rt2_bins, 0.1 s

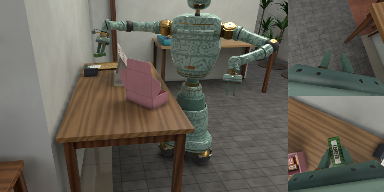R 457 -632 266, 34 -15 -93, -41 -91 0, 36. L 458 307 83, 53 1 -85, 1 -100 -1, 32. Base. Camera 1912 240 641, -86 -31 -40, -34 94 1

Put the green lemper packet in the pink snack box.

0 128 128 128 128 128 128 183 128 128 128 128 128 128 180 135 139 134
